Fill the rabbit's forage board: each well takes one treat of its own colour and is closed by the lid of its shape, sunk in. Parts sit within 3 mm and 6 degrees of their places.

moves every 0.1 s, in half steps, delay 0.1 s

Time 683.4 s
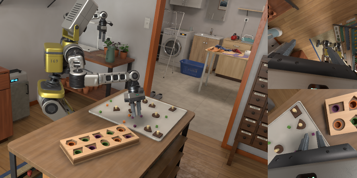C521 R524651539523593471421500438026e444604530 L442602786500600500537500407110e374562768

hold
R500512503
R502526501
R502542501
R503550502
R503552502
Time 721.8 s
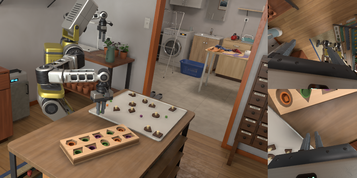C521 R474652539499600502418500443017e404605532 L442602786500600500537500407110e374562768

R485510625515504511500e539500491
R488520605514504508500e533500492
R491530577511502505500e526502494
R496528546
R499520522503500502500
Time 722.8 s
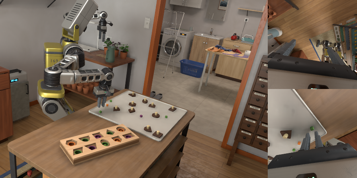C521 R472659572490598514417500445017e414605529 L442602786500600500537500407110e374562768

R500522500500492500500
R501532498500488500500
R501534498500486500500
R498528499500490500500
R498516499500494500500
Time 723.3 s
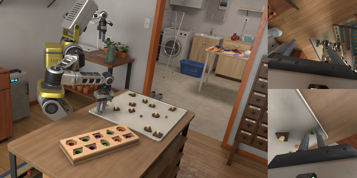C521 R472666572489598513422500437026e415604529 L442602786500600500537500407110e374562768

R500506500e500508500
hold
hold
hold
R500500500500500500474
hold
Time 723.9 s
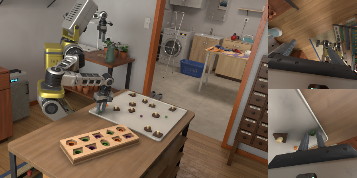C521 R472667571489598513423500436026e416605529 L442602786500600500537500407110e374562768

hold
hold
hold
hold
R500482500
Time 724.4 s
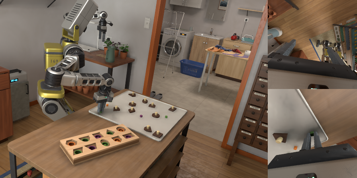C521 R472668571489598513423500436012e416605529 L442602786500600500537500407110e374562768

R500462500
R500444497
R499436487
R497444460e475508504
R495460432e461492506
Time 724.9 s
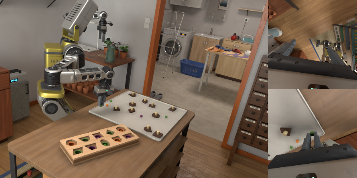C521 R471655569489599513423500436012e414604529 L442602786500600500537500407110e374562768

R493480401500502500500e453478510
R492494378e450476511
R491500370500504500500e465472511
R490500369e478476506
R491500370
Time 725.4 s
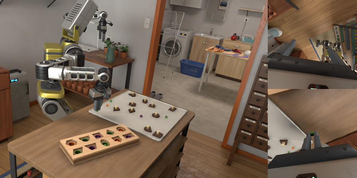C521 R469651540489598514422500438012e403600532 L442602786500600500537500407110e374562768

R492502368498502499500
R492502368e519500494
R491502370497502500500e531504491
R492508378497502500500
R493514391497502500500
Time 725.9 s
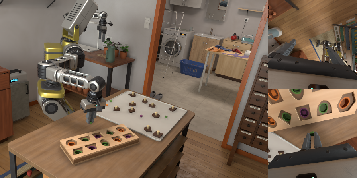C521 R465651505490598515421501439012e406598531 L442602786500600500537500407110e374562768

R495522415497502500500
R497526443
R500524470
R501516488
R501508498
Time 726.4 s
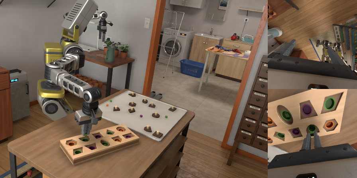C521 R464656489490598514420500440012e415598529 L442602786500600500537500407110e374562768

hold
hold
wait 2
R500504500
R501510498
R501516498
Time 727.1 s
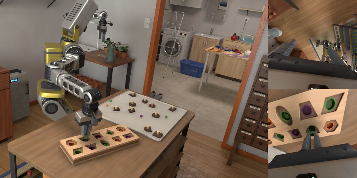C521 R464658489489598514420500440012e415599529 L442602786500600500537500407110e374562768

R502520501
R500520500
R500518500e501510498
R500514500e498512503
R500508500
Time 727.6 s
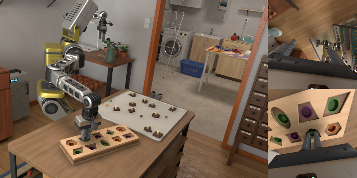C521 R464663489490598514420500440012e416600528 L442602786500600500537500407110e374562768

R500504500
hold
hold
hold
R500500500500500500514
R500500500500500500505
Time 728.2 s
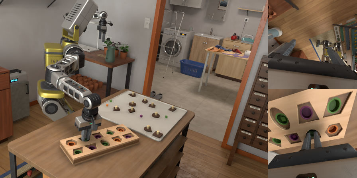C521 R464663489490598514420500440012e416601528 L442602786500600500537500407110e374562768

hold
hold
R500490500
R500474500
R500460503
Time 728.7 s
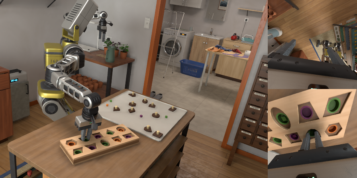C521 R464662489490598514420500440017e416601528 L442602786500600500537500407110e374562768

R502454504498500499500
R513460517497500498500
R533474539494502495500
R553488563490502493500e486504502
R569496585489502492500e494508501
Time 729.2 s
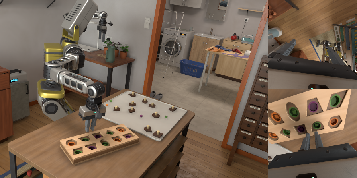C521 R469652495492599510419499441017e414597529 L442602786500600500537500407110e374562768

R579500595487502488500e503506500
R581500599487502488500e517500497
R581500599487502488500e531504495
R581500599485500489500e544502495
R581500599485502489500e562500496
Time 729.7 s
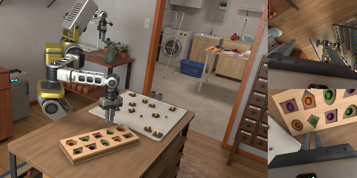C521 R491652520502600496419500442017e416598528 L442602786500600500537500407110e374562768

R581500599487502488500e573502499
R580500598487502488500
R580498598487502488500
R581500599485502489500
R581500599485502489500
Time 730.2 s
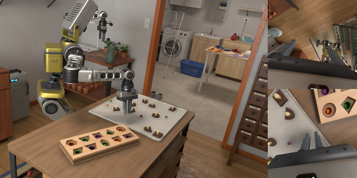C521 R513652546512598482418500443017e437599528 L442602786500600500537500407110e374562768

R578504594485502489500
R571510586487502488500
R559518572490500490500
R542526551492500494500
R525528530495500496500
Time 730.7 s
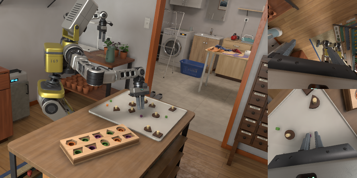C521 R533655568520593470417500444017e464601538 L442602786500600500537500407110e374562768

R511520513
R503510502
hold
hold
hold
R498510499500500500509
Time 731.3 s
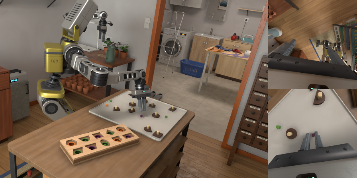C521 R535659571521593469417500444017e469603541 L442602786500600500537500407110e374562768

R500522500
R500532500
R500534500
R500528500
R500518500
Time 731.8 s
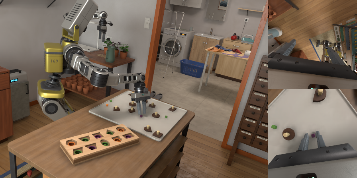C521 R535665571521593469417500444026e470604541 L442602786500600500537500407110e374562768

hold
hold
hold
R501500498500500500474
hold
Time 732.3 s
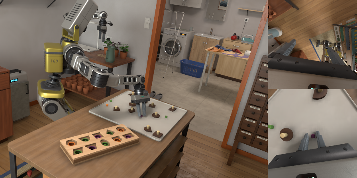C521 R535667571521593469417500444026e470604541 L442602786500600500537500407110e374562768

R500500500
hold
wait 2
R500480500
R500460500
R498442496
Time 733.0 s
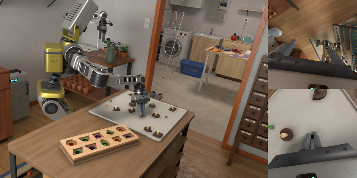C521 R535666571521593469417500444012e470604541 L442602786500600500537500407110e374562768

R494436488500504500500
R477444463500516500500
R461460434500528500500
R447480407500540500500
R436492391500548500500
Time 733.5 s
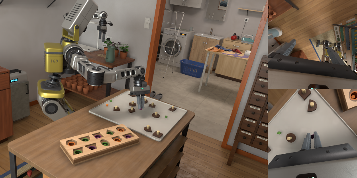C521 R530651563518593467411501454012e463601537 L442602786500600500537500407110e374562768

R431500385500550500500e422492465
R430500382499552502500e424496472
R432500383499552502500e428498477
R431500385500550500500e435496484
R429502386500550500500e437496488
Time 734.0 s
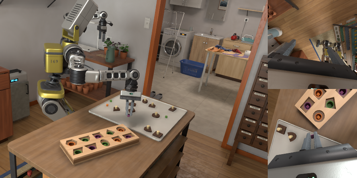C521 R511650533501593463400500499012e443599529 L442602786500600500537500407110e374562768

R429502386500550500500e446494493
R432500386499550502500e456498495
R432498386499550502500e470500498
R431500388500552500500e474500498
R433500389500550500500e484496501
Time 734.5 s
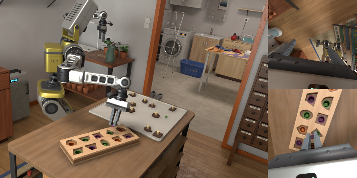C521 R492650502483593467411500545012e429598528 L442602786500600500537500407110e374562768

R437504397498546499500e498498499
R444510407497542500500e510504500
R457520427497532500500
R472528450499522502500
R488522476
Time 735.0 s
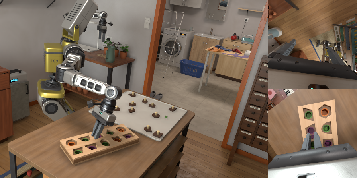C521 R475653477471593477436500577012e429598528 L442602786500600500537500407110e374562768

R498514493498504499500
R501506498
R500502500500500500500
hold
hold
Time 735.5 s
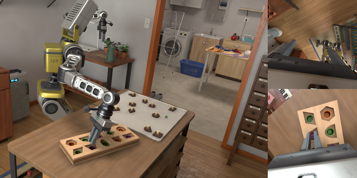C521 R473656474470593477440500580012e431599528 L442602786500600500537500407110e374562768

hold
R500504500
R500510500
R503516500502500501500
R503518500
R500520500
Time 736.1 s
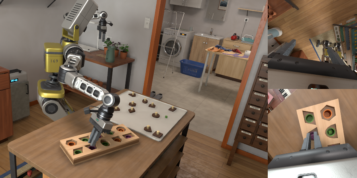C521 R473659474470593478440499580012e431599528 L442602786500600500537500407110e374562768

R500518500
R500514500
R500510500
hold
hold
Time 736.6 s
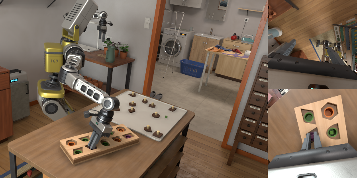C521 R473663474469593478440499580012e432600528 L442602786500600500537500407110e374562768

hold
R502500501500498500514
R500500500500498500505
hold
hold
R500490500
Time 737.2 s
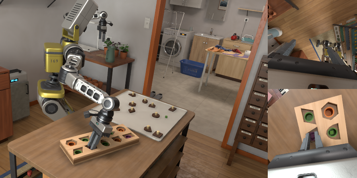C521 R473663474470593478440499580017e432600528 L442602786500600500537500407110e374562768

R500474500
R500460503
R502454504500498500500e490498500
R517460517500486500500
R539476538500470500500
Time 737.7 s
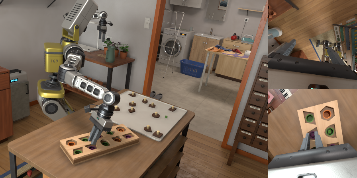C521 R473655474470593478439500579017e431599528 L442602786500600500537500407110e374562768

R561490562499454502500
R580496581498442503500
R590500593496434502500e514502501
R595500597497432500500e523504502
R594500596498432499500e530504502
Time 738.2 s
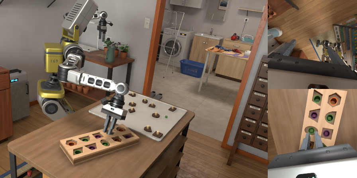C521 R491652491482592465411500545017e431598528 L442602786500600500537500407110e374562768

R594500596500432500500e536506504
R595500597498432499500
R594500598497432500500
R593500600497432500500
R593500600498432499500
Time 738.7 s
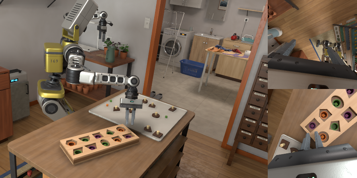C521 R517652517507591459402500482017e442599529 L442602786500600500537500407110e374562768

R594500601500432497500
R594500601498432496500
R593500603498432496500
R592498604500432497500
R591500603500432497500
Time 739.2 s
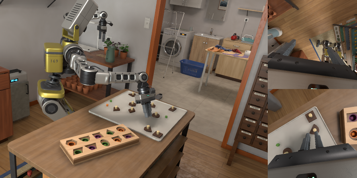C521 R543652544532590470432500427017e458600534 L442602786500600500537500407110e374562768

R591500603498432496500
R586504603500434497500e563504546
R581510596500438497500e561502549
R567518578501448496500
R548526557500462497500
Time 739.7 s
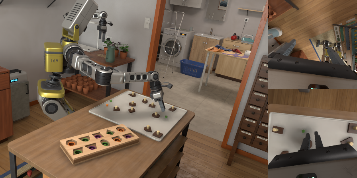C521 R568653571545589494487500401017e476602546 L442602786500600500537500407110e374562768

R528526533501478498500
R512520514
R502512501501498498500
hold
R500500497500500500500
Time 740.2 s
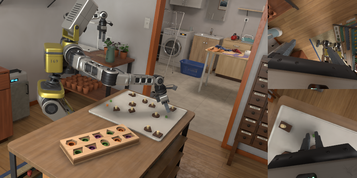C521 R575658579547588503507500400017e482605552 L442602786500600500537500407110e374562768

hold
hold
hold
R500510500500500500509
R502522501
R500532500
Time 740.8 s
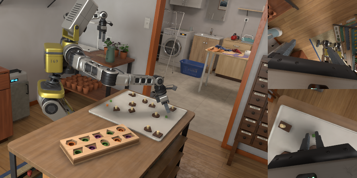C521 R575659579547588503507500400026e482605552 L442602786500600500537500407110e374562768

R500536500
R501528498
R501518498
hold
hold
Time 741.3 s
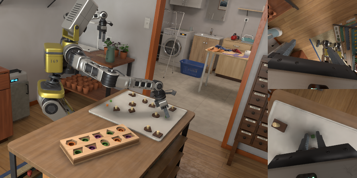C521 R575666579547588503507500400026e483607553 L442602786500600500537500407110e374562768

hold
R500500500500502500474
hold
hold
hold
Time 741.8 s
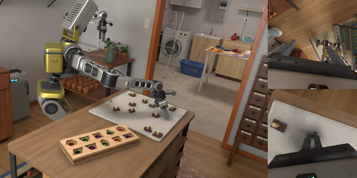C521 R575667579547588503506500400012e483607553 L442602786500600500537500407110e374562768

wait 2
R500482500
R500462500
R497442498
R490436493500498500500
R473444476500494500500
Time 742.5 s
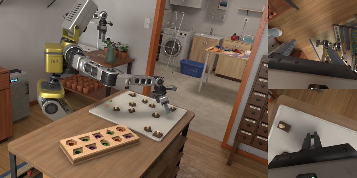C521 R575657579547588503506500400012e482605552 L442602786500600500537500407110e374562768

R452460457500490500500
R428478435502484501500
R413492422502480501500
R405500416500480500500
R404502418500480500500
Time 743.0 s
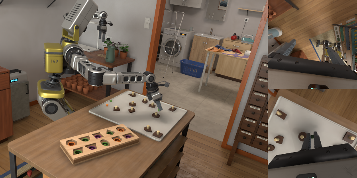C521 R557650564547588509519500402012e466602538 L442602786500600500537500407110e374562768

R404502418500480503500
R404502415500480503500e399492466
R404502415500480500500e401494477
R405502416500480500500e405496485
R404502415499480502500e411498492
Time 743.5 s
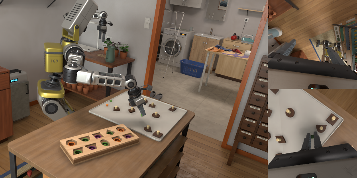C521 R531650542544588517537500407012e437598528 L442602786500600500537500407110e374562768

R405500416502480501500e420504498
R404500415502480501500e424510502
R405500416500480500500e434514506
R412508423500482500500
R422514431499484502500
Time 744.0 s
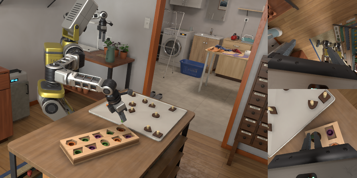C521 R504650520540588525553500415012e415600529 L442602786500600500537500407110e374562768

R442520448499488502500
R460526466499492502500
R480524483
R493514492500498500500
R500506497
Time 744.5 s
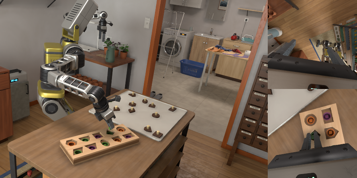C521 R492656510538588528560500420012e409602530 L442602786500600500537500407110e374562768

hold
hold
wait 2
R502504501
R502510501
R502516501498500499500
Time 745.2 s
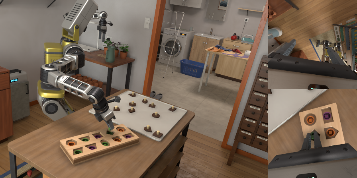C521 R492656510538588529560500420012e409602530 L442602786500600500537500407110e374562768

R500518500
R500518500
R500516500
R500512500
R500510500e500508500
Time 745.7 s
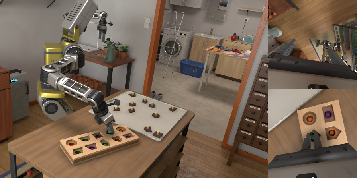C521 R493661510538588528560500420012e409603530 L442602786500600500537500407110e374562768

Re500508500
hold
hold
hold
R500500500500500500514
R500500500500500500505
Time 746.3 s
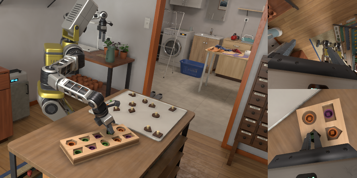C521 R493662510538588528560499420012e409604530 L442602786500600500537500407110e374563768

hold
hold
R500490500
R500474500
R498460503
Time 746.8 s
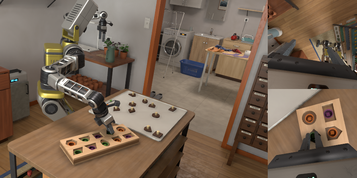C521 R493661510538588528560500420017e409604530 L442602786500600500537500407110e374563768

R497454508500498500500
R496462529500490500500
R491478560500480500500e486500505
R486490594500470500500
R480498619502462501500
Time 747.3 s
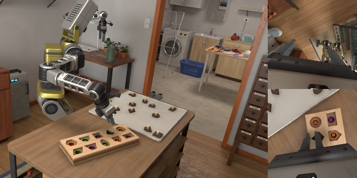C521 R492652517536588530566499425017e407601531 L442602786500600500537500407110e374562768

R478500632502458501500
R477500637500456500500e492504504
R475500636500456500500e500504500
R475500636502456501500e514498495
R477500637502456501500e529496491
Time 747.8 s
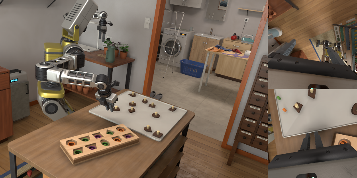C521 R487652551522589541589499454017e403601532 L442602786500600500537500407110e374562768

R477500637502456501500e544502490
R476504631502456501500e557502487
R478510622502458501500e572498486
R483520601502466501500e574496490
R487528575503476500500e562500493
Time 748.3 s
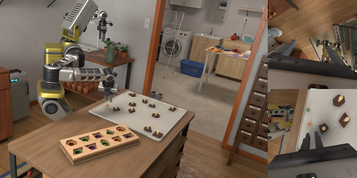C521 R481653587503589546600500493017e415600529 L442602786500600500537500407110e374562768

R491528546501486498500
R497520520501494498500
R499512504500498500500
hold
hold
